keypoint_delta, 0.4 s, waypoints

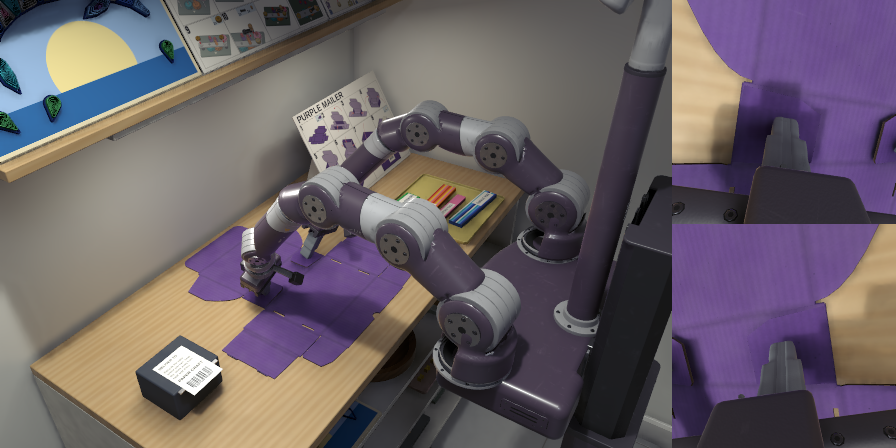R -100 938 1255, -45 89 -9, 53 34 78, 0. L -200 937 1115, -8 89 45, 53 -35 77, 0. Base. Camera 962, -2 56 83, 100 3 0

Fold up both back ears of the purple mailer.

R499496498499498497503501504 L501498500502500503498503496 B500500500
